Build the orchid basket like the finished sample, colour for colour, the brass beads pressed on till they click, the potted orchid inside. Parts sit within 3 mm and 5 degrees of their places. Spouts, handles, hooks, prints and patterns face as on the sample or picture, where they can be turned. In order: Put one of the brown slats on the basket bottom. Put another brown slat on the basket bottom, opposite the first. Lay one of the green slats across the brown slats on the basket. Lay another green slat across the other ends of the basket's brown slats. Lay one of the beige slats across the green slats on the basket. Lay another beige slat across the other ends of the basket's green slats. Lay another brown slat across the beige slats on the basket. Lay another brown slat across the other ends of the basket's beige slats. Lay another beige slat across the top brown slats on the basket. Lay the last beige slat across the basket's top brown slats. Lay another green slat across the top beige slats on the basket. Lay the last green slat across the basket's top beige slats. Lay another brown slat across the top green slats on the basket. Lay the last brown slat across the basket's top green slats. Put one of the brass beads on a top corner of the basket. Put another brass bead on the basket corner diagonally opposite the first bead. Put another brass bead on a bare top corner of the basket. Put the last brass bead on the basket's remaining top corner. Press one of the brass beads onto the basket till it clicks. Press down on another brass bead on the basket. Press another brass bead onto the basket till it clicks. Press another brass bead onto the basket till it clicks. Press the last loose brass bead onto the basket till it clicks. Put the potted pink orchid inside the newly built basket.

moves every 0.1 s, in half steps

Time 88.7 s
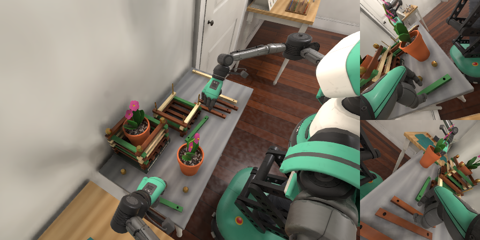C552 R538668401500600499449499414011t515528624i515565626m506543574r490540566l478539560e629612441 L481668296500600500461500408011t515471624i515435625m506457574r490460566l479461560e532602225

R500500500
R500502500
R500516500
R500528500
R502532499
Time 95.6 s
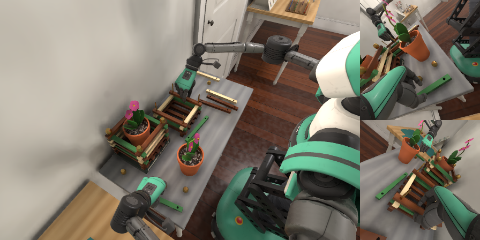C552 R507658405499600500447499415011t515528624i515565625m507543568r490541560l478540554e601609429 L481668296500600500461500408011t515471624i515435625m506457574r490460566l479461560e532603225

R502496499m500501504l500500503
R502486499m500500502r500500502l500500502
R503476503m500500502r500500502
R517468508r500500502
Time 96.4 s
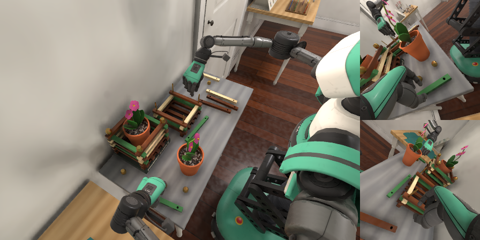C552 R516652409499600500447499415011t515528624i515566625m506543574r490541566l479540559e612607436 L480668296500600500461500408011t515471624i515435625m506457574r490460566l479461560e532603225

R591526539l500499501e586508533
R591532539e585512527
R591534539e585512520
R588534538498500496500
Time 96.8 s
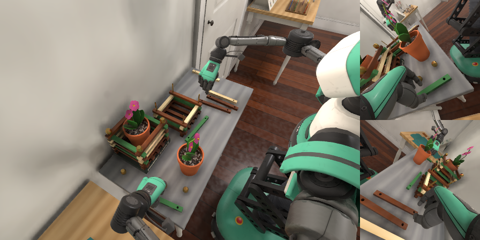C552 R537658419499600500448499415011t515528624i515566625m507543574r490541566l478539560e631609442 L481668296500600500461500408011t515471624i515435625m506457574r490460566l479461560e532602225

R586534537
R575532533
R559530527
R535528516
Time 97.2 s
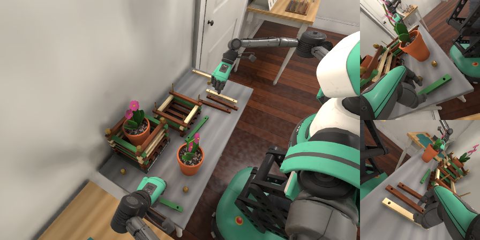C552 R553665426500600499448499415011t515528624i515566625m507543574r490541566l478539560e645611443 L481668296500600500461500408011t515471624i515435625m506457574r490460566l479461560e532602225

R516522506
R504514500
R500504500502498499500
hold
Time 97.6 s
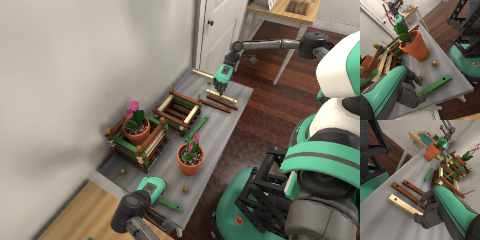C552 R555668427501600499448500414011t515528624i515566625m507543574r490541566l478539560e647612443 L481668296500600500461500408011t515471624i515435625m506457574r490460566l479461560e532602225

R500498500500500500500
R500502500
R500516500
R499528498
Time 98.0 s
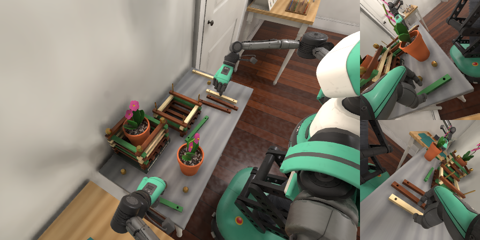C552 R555669427500600499448500414011t515528624i515566625m507543574r490541566l478539560e646612443 L481668296500600500461500408011t515471624i515435625m506457574r490460566l479461560e532602225

R500532500
R500528500e496502500
R500516500
R500504500
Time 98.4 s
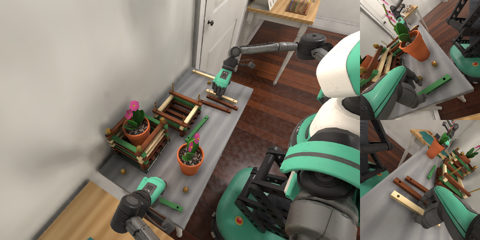C552 R554675427501600499448500414011t515528624i515566625m507543574r490541566l478539560e646613443 L481668296500600500461500408011t515471624i515435625m506457574r490460566l479461560e532602225

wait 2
Rt500503500i500497500
Rt500505500i500495500
hold
Rt500504500i500495500
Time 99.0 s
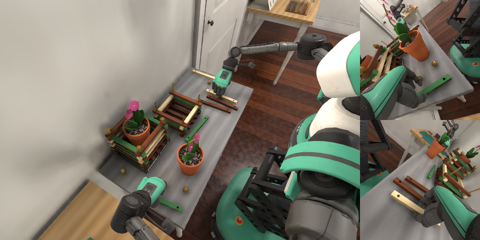C552 R555675427501600499448500414005t515532624i515562626m507543574r490541566l478539560e646613443 L481668296500600500461500408011t515471624i515435625m506457574r490460566l479461560e532602225

Rt500502500i500495500
Rt501504499i501495499l500500499
Rt501511497i502489496m500500497r500500498l501501498
Rt502518493i503484493r500500497l501500497
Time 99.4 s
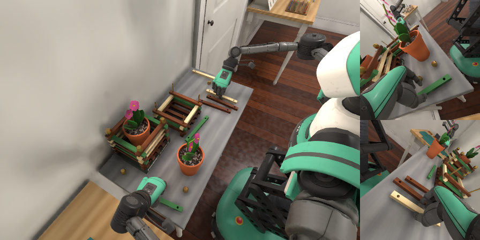C552 R555675427501600499448500414004t515533625i516559626m507543574r490541565l478539559e646613443 L481668296500600500461500408011t515471624i515435625m506457574r490460566l479461560e532602225

Rt502519493i503483493m500500497l501501497
Rt502519493i503483493m500500497r500500497
R500498500i503482493m500500497r500500497l501501498
R500488500m500500497l500500498
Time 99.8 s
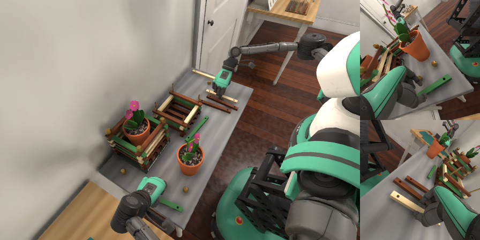C552 R555675427501600499448500414002t515534624i516559625m507543570r490541562l479540556e646613443 L481668296500600500461500408011t515471624i515435625m506457574r490460566l479461560e532602225

R500474500m500500497r500500497l500500498
R502454499500502500500
R501436497500506500500m500500497r500501497l500501498
R500420500500516500500
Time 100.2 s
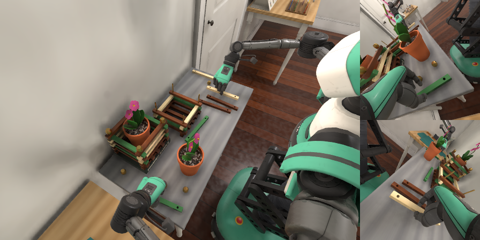C552 R555666427500600499447500415002t515534624i516559625m507544566r490541559l479540553e647611443 L481668296500600500461500408011t515471624i515435625m506457574r490460566l479461560e532602225

R499412498500526500500t502518494m500500497r500501498l500501498
R496414500500534500500
R492420497500536500500e522468499
R482428493500538500500m500501499r500501499l500501499
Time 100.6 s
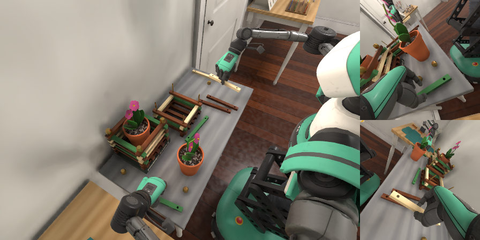C552 R554651427500600500432500427002t515534624i516559625m507544564r490541557l478541552e652605443 L481668296500600500461500408011t515471624i515435625m506457574r490460566l479461560e532602225

R469432489498538501500
R456444484498538501500
R446456482500538500500
R436470477500538500500
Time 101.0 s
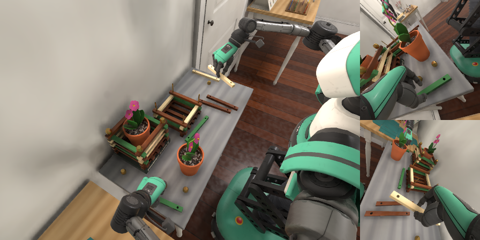C552 R545637424500600499413500451003t515534624i516559625m507545563r490542556l478542551e648601444 L481668296500600500461500408011t515471624i515435625m506457574r490460566l479461560e532602225

R431480477500538500500
R429492476500538500500e446476497
R429498476501538502500
R428502474501538502500
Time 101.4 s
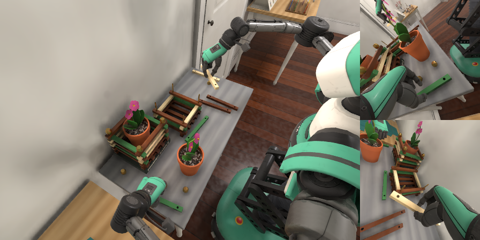C552 R531635419501600499403500477003t515534624i516559625m507545563r490542556l478542551e636596443 L481668296500600500461500408011t515471624i515435625m506457574r490460566l479461560e532602225

R430504473501540502500
R429504476501540502500
R429504476501538502500
R429504476500538500500
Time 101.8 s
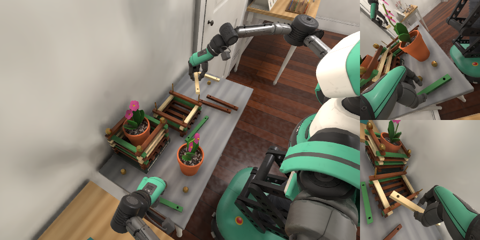C552 R516635413500600499400500505003t515534624i516559625m507545563r490542556l478542551e621593439 L481668296500600500461500408011t515471624i515435625m506457574r490460566l479461560e532602225

R429506476500538500500e424480465
R429504476501538502500
R428504474501538502500
R428504474500538500500
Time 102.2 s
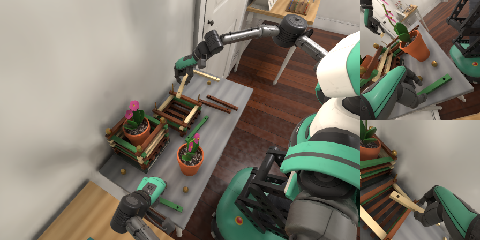C552 R501636408500600499405500532003t515534624i516559625m507545563r490542556l478542551e605590430 L481668296500600500461500408011t515471624i515435625m506457574r490460566l479461560e532602225

R426506475500536500500
R429504476501528502500
R439504478503520501500
R454502485
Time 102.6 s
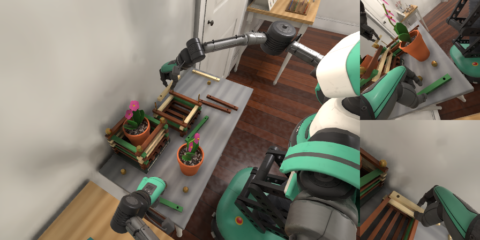C552 R486637402500600500414500551003t515534624i516559625m507545563r490542556l478542551e590591416 L480668296500600500461500408011t515471624i515435625m506457574r490460566l479461560e532602225

R469502489500504500500
R482502494
R492500497
hold
